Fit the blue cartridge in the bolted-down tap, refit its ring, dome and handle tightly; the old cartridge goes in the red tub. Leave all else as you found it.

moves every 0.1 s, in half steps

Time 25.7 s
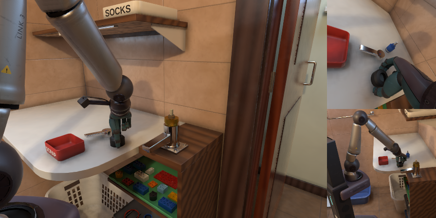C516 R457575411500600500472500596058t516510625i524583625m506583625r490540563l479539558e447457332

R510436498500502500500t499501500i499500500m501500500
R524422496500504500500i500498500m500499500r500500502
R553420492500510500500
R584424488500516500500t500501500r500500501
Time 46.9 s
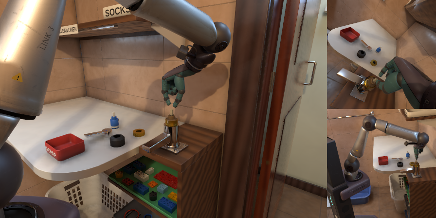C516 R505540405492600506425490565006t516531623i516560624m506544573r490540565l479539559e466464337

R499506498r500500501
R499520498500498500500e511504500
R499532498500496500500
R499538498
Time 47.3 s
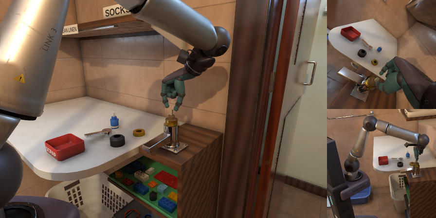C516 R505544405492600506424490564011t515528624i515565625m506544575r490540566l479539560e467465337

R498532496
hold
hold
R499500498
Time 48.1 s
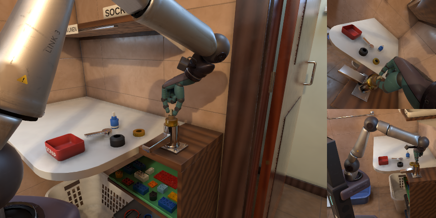C516 R505547405492600506424490564005t515533624i516562625m506543575r490540566l479539560e468466338

hold
Rt500503500i500496500
Rt500503500i500496500
Rt500502500i500496500
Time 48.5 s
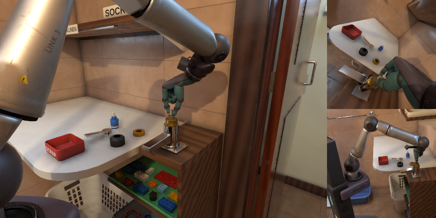C516 R505547405492600506424490564000t515535624i516558625m506543575r490540566l479539560e468466338

Rt500499500i501496500
Rt501508497i502492497m500500499
Rt503526489i505476488m500500497r500500497l500500498
Rt506540478i508464477l501500497
Rt507542474i509461473m500500497
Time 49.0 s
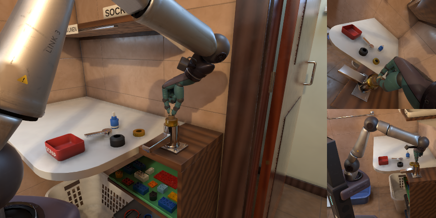C516 R505547405492600506424490564000t515538624i516555625m506544572r490540564l479539558e468466338

Rt506542475m500500497r500500497l501501497
Rm500500497
Rm500500497r500500497l500500498
Rm500500497r500500497l500500498
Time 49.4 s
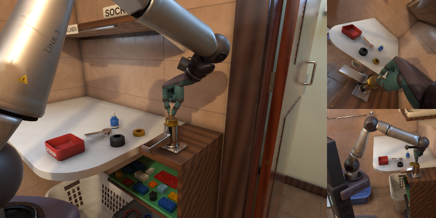C516 R505547405492600506424490564000t515538623i516555625m506544569r490540561l479540555e468466338

hold
Rm500500497r500501497l500501498
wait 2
R497496499m500500497r499501498l500501498
hold
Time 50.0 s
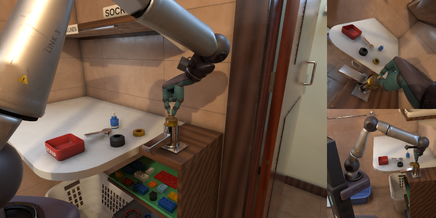C516 R505547405492600506424490564000t515538623i516555625m507544564r490542557l479541552e468466338

hold
R497490499
R497486499
R497480499
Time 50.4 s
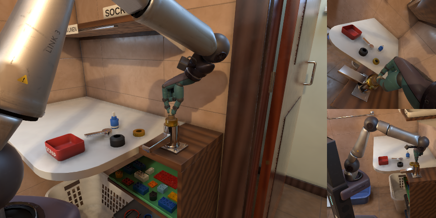C516 R505547405492600506424490564000t515538623i516555625m507544563r490542556l478541551e468466338

R499474498
R499468498
R498464496
R497458497
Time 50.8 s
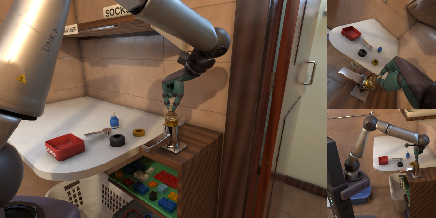C516 R505543405492600506424490564000t515538623i516555625m507544563r490542556l478541551e467465337

R498446496
R499440498
R499442498
R499456498
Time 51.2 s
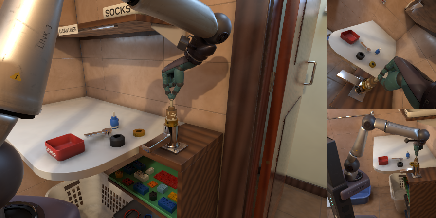C516 R505534405492599507424490564000t509550619i519542619m507544563r490542556l478541551e465464336

Ri508467476m500501500r500501500
R499500498t510523486i503485490
Rt505484510i495522514m500498512r500498510l501498509
Rr500498510
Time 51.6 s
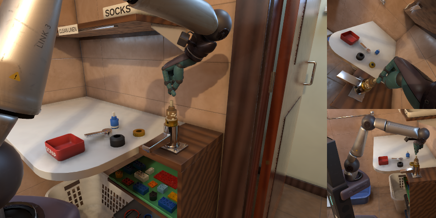C516 R505533405492600506424490564000t509554618i519537619m506544567r490541561l479540555e465463336

Ri496517509
Rt506491504i498511505
Rt506494503i498509504m500500499r500500499l500500499
Ri499508504m500500497r500500497l500500497
Ri500507503
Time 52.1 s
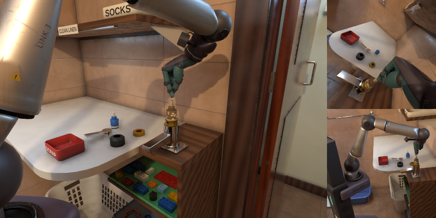C516 R505533405492600506424490564000t508551620i518541622m506544572r490540565l479539559e465463336

Rt506495502m500500497r500500497l500500497
hold
Rt505491503i500511504m500500499r500501500l501500500
Rt505483503i500519505m500500502r500500502l500500502
Rt504478503i499523504m500499504l500500504
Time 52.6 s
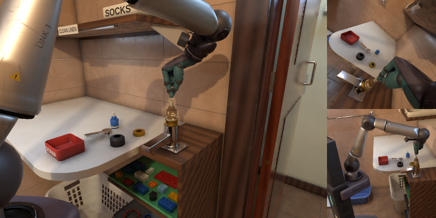C516 R505533405492600506424490564000t509547621i519545623m506544570r490541563l479539557e465463336

Ri500521503r500500502l500500502
Ri499511501r500500502l500500502
Rt501496500i499504500r500500502
Rt501499501
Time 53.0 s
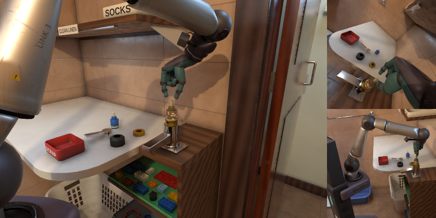C516 R505533405492600506424490564011t513529623i518565626m506543574r490540566l478539560e465463336

Ri498500500
Rt501500501i498500500
hold
Rt501500500
Rt502500500i499500499
hold
Rt501500500
R499506498500498500500
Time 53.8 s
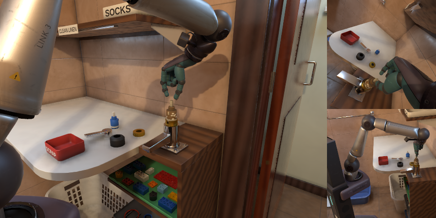C516 R505533405492600506424490564011t515528624i515565625m506543574r490540566l478539560e465463336

R499518498500496500500
R501530497
R499534498500496500500
R499528498
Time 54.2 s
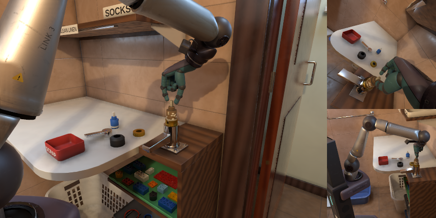C516 R505538405492600506422490562011t515528624i515565625m506543574r490540566l478539560e466464337

hold
R498506496
Rt500501500
Rt500505500i500496500
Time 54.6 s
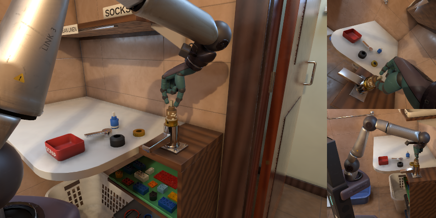C516 R505539405492600506422490562011t515529624i515565625m506543574r490540566l478539560e466465337

hold
R499498498t500505500
Rt500504500i501496500
Rt500504500i501496500
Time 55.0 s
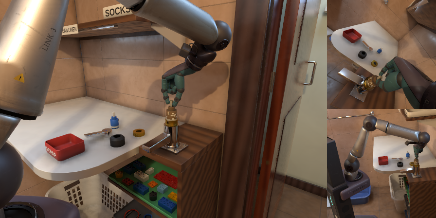C516 R505539405492600506422490562002t515534624i516560625m506543574r490540566l478539560e466465337

Rt500504500
Rt500504500i500496500
Rt500499500i500496500
Rt500501499i500499500
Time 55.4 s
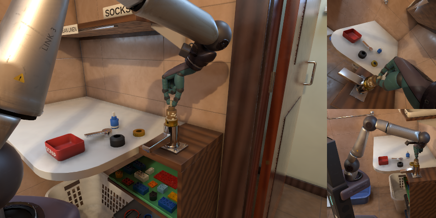C516 R505539405492600506422490562000t515535625i516557626m506543574r490540566l478539560e466465337

Rt502523491i504480491m500500499r500500499l501500498
Rt506542476i508463476m500500497r500500497
Rt509551464i509455463l501500497
Rt508542468i504466470m500500497r500500497
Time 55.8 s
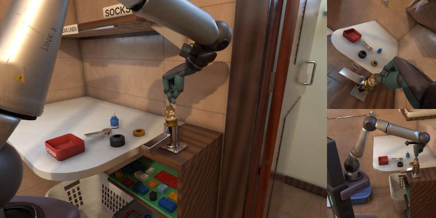C516 R506539405492600506422490562000t510557615i521531611m506544571r490540563l479539557e466465337

Rt511530477i505479482m500500497r500500497l501500497
Rt504478510i495524516m500499504r500500503l500500503
Rl500500503
Rt505478509i496520512
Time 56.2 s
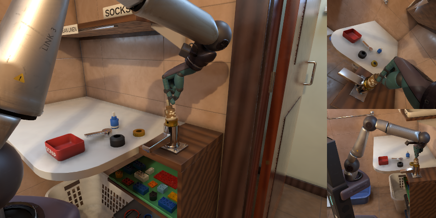C516 R505539405492600506422490562000t509550619i519539620m506544574r490540565l479539559e466465337

Rt506494502i499506503m500500501
Rt509514492i503488491m500500497r500501498l500500498
R499496498t508512494i502490493r500500497l501500497
R499494498t505488506i498514507m500500501r500500501l500500501
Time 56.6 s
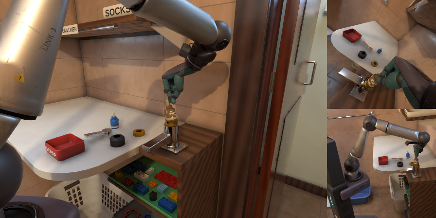C516 R505539405492600506422490562000t510552618i520535617m506544572r490540564l479539557e466465337

R499490498t505487507m500500502l500500502
R498488496t504490506r500500502
R498488496t505494504i499511504
R498488496t505495502i500506502m500500499r500500499l500500499
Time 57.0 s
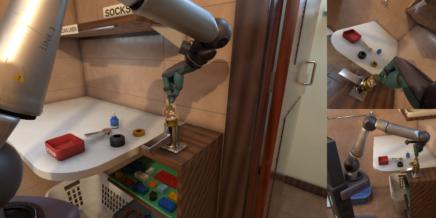C516 R505538405492600506422490562000t508549621i519542622m506544574r490540566l479539560e466465337

Ri501505502m500500497r500500497l500500497
Rt505495502i501505503
Rt504495502m500500497r500500497
Rt504495502i501506503m500500498l501500498
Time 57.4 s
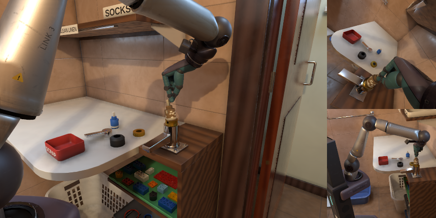C516 R505537405492600506422490562000t509548621i520542623m506544571r490540563l478539557e466464337

Rt504491502i501509503m500500499l501500500
Rt503485503i500516504m500500502r500500502l500500502
Rt502481503i499521503m500500504
Rt502483502i499522502m500500504
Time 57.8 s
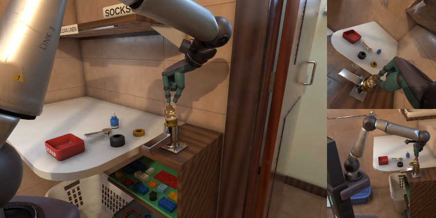C516 R505537405492600506422490562001t511533624i520555626m506544573r490540564l478539558e466464337

Rt502491501i499513500r500500502l500500502
Ri498510499
Ri497505499
Rt501500500i496503499
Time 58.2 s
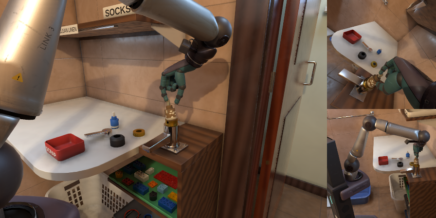C516 R505537404492600506422490562013t512527624i518566625m506544574r490540566l478539560e466464337

Rt501501500i496502500
hold
Rt502500500i497501500
Ri497500500
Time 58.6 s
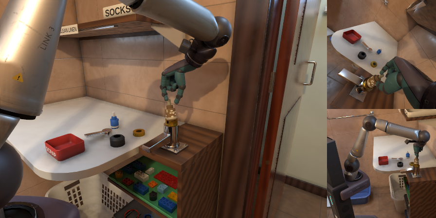C516 R505537405492600506422490562013t514528624i515568625m506544574r490540566l478539560e466464337

Ri499498500
Rt501500500i500498500
R498492496
R496482495
R495476498495500498500i500499500
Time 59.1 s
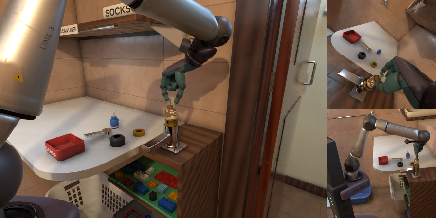C516 R505536405492600506422490562012t515528624i515566625m506544574r490540566l478539560e466464337

R492476506488500492500
R489482516477500486500
R487488525471502482500
R487492530465502480500
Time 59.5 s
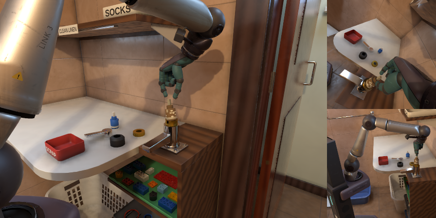C516 R504533406498600496422501562012t515528624i515566625m506544574r490540566l478539560e463464339

R488494532463502479500
R487496530463502479500
R489496529465502480500
R490496522471502484500
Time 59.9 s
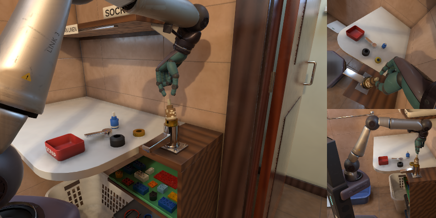C516 R503532411509596475424523561012t515528624i515566625m506544574r490540566l478539560e461467346

R493498514482500488500
hold
hold
R499498498500500500500
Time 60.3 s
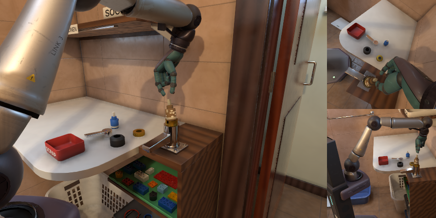C516 R502532412514594467425531559012t515528624i515566625m506544574r490540566l478539560e460469350

hold
hold
Rt500496501i500506501m500500504
Rt500484503i500518503m499505523
Rt500470501i505531501m498528544
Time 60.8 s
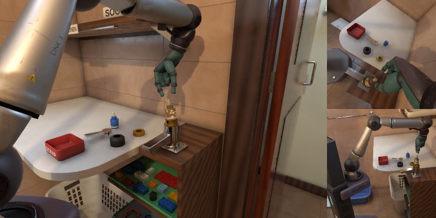C516 R502532412513594468425531559027t515519626i515578628m507544588r490540566l478539560e460469350

Rt500466498i506530498m497553545
Rt500474496i506523496m500552528
Ri505512497m503537508
Rm503518501
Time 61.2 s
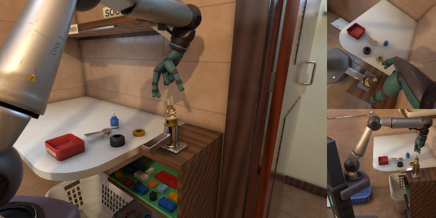C516 R502532412513594468425531559096t515489623i522605624m505600625r490540566l478539560e460469350

Rm501509500
Ri501500500
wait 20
R500502496t500502501i500498501m500499500
R500514491t500517501i500484501m500488499
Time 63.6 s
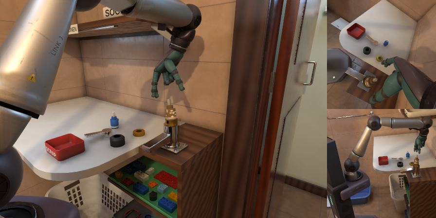C516 R502532412513594468425531559096t515488623i524606624m506606626r490540566l478539560e460469350

R503530488501500502500i500485501e492502506
R505540482i500488500m500489500e490502511
R507546482t500511500i500490500m500487501e490504511
R505544482i500488500m500488500
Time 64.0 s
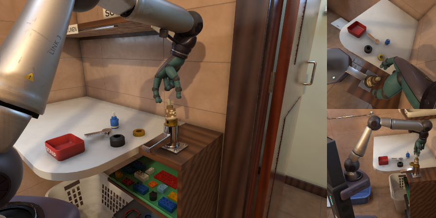C516 R503538410512594468425530559070t515506624i524589626m506592625r490540566l478539560e459469351

R505542482t500507500m500488500
R506540484t500505500i500496500m500495500
R504536485i500498500m500495500
R504526489t500499500m500499500
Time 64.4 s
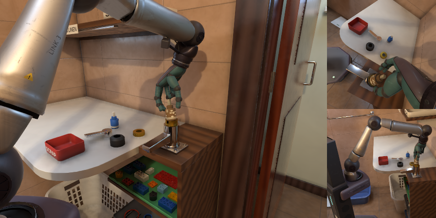C516 R504545408512594468425530559052t515513624i524579626m506581625r490540566l478539560e459469351

Rt501508499i500494499m500495499r500500499l501500499
Rt500502500i500499500m500499500r499500500l501500500
R498500496t500510499i500495499m500495499r500500499l500500499
Rt500503500i500496500m500496500r500500501l500500501
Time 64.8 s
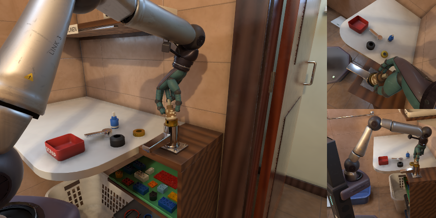C516 R504547407512594468425530559044t515518624i524576625m506578625r490540565l479539559e459469352

Rt500503500
Rt500502501i500496501m500496501
Rt500503500i500496500m500496500
Rt500503500i500496500m500496500l500500499
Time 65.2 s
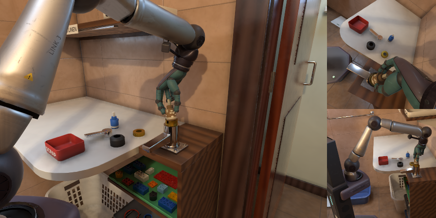C516 R504547407512594468425530559034t515522624i524570626m506572625r490540566l479539560e459469351

Rt500504500i500494500m500495500
Rt500499500m500496500
Ri500501500m500495500
Rt501512497i499494498m500495498r500500499
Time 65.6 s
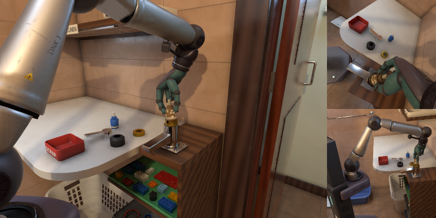C516 R504547407512594468425530559031t515521624i524567626m506568625r490540566l479539559e459469351

Rt502527492i498489496m500491496r500500497l501500497
Rt502529491i498487496m500490495
Rt502524493i499488497m500490496r500500497
Rt502524493m500489496r500500497l501500497
